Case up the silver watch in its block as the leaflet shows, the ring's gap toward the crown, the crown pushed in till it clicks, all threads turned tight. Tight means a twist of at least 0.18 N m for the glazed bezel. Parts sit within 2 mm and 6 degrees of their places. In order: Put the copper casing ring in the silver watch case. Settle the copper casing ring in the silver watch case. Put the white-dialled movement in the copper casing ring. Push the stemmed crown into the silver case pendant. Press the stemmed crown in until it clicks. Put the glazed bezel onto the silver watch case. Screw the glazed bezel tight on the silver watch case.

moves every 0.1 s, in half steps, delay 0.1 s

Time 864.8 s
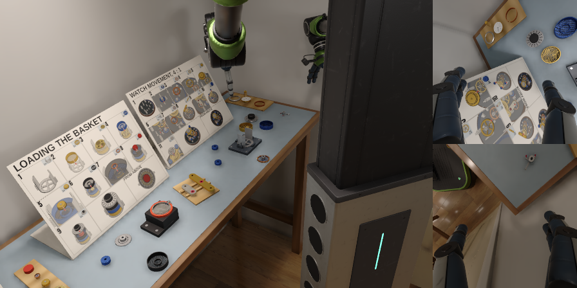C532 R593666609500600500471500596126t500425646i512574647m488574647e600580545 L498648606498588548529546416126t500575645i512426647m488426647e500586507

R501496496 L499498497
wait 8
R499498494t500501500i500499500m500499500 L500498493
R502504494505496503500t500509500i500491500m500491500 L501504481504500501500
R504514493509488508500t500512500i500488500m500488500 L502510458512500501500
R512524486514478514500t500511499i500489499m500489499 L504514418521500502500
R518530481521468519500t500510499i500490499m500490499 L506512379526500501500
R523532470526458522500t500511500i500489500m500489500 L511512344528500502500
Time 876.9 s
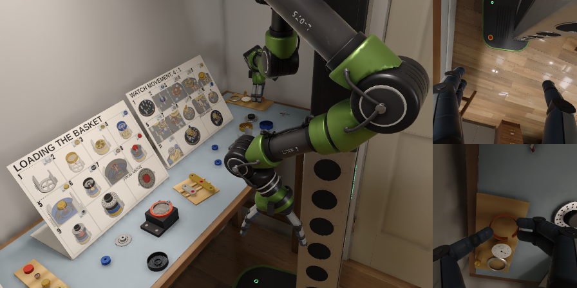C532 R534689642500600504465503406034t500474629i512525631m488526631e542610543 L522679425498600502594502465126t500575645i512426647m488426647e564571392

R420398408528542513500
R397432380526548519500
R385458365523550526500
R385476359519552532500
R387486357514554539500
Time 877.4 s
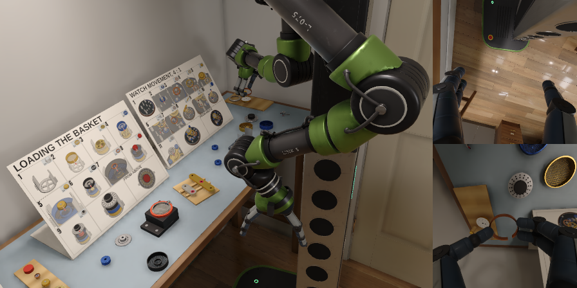C532 R517673622493597522438513422034t500474629i512525631m488526631e549609523 L522679425498600502594502465126t500575645i512426647m488426647e564571392

R390492355505556544500
R392496350497558547500
R396498348485558548500
R397500346475556549500
R397500346465556546500
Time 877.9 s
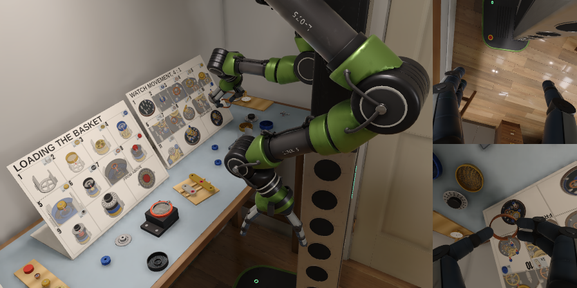C532 R496671596477592531414495449034t500474629i512525631m488526631e564607521 L522679425498600502594502465126t500575645i512426647m488426647e564571392

R399502344456556541500
R401502341447556534500
R407502337442556526500
R414502334439556514500
R424502329440556504500
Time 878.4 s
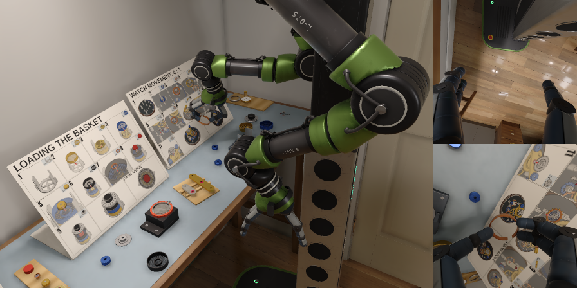C532 R474671561460590517408460497034t500474629i512525631m488526631e564608530 L522679425498600502594502465126t500575645i512426647m488426647e564571392

R433502324443556494500
R443504321446556487500
R453506318452556479500
R461506315459554474500
R464506313467554469500
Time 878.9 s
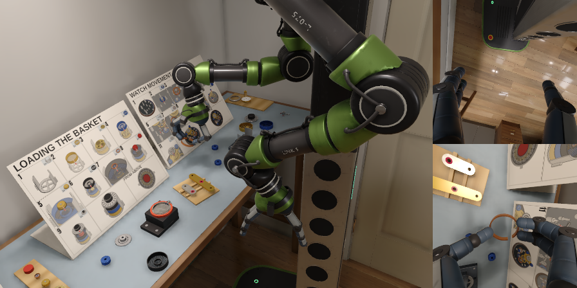C532 R462672526468595499415472545034t500474629i512525631m488526631e553610536 L522679425498600502594502465126t500575645i512426647m488426647e564571392

R468506312474552466500
R468506310484552465500
R468508312491550467500
R472510324497544468500
R476512344501536474500
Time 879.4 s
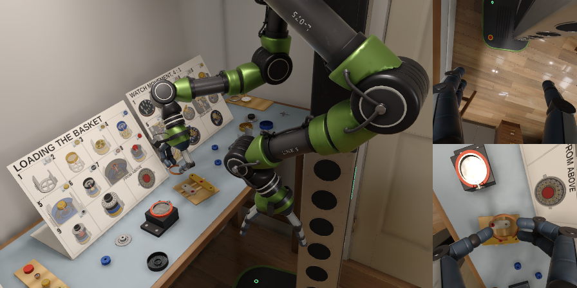C532 R456674489488599496434495575034t500474629i512525631m488526631e534610534 L522679425498600502594502465126t500575645i512426647m488426647e564571392

R484516381504526479500
R489520419505518485500
R495516456
R498508480500506496500
hold
